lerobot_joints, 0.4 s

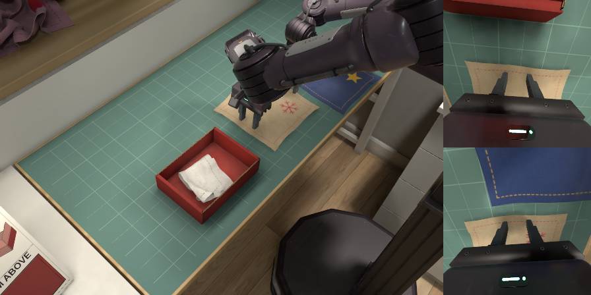R joints 25 15 -41 60 -57 -57 -3, 455 -118 29, -1 0 -100, -100 -1 1, 40. L joints 49 16 -87 57 -59 -27 32, 454 87 30, -1 0 -100, 100 0 -1, 40. Torso joints 922. Base. Camera -25 783 979, 39 -47 -79, -74 -67 3
{"right_j1.pos": 24.7, "right_j2.pos": 15.1, "right_j3.pos": -41.2, "right_j4.pos": 60.2, "right_j5.pos": -57.1, "right_j6.pos": -57.1, "right_j7.pos": -2.7, "right_grip.pos": 36, "left_j1.pos": 48.6, "left_j2.pos": 15.6, "left_j3.pos": -86.8, "left_j4.pos": 56.5, "left_j5.pos": -59.1, "left_j6.pos": -27.0, "left_j7.pos": 32.4, "left_grip.pos": 36, "t1.pos": 921.6, "forward.pos": 0.0, "left.pos": 0.0, "turn_left.pos": 0.0}

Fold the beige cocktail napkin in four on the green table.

{"right_j1.pos": 25.6, "right_j2.pos": 14.4, "right_j3.pos": -43.6, "right_j4.pos": 56.2, "right_j5.pos": -52.4, "right_j6.pos": -54.4, "right_j7.pos": -6.0, "right_grip.pos": 36, "left_j1.pos": 47.7, "left_j2.pos": 13.4, "left_j3.pos": -87.7, "left_j4.pos": 51.5, "left_j5.pos": -56.1, "left_j6.pos": -25.7, "left_j7.pos": 29.6, "left_grip.pos": 36, "t1.pos": 921.6, "forward.pos": 0.0, "left.pos": -0.1, "turn_left.pos": 0.0}
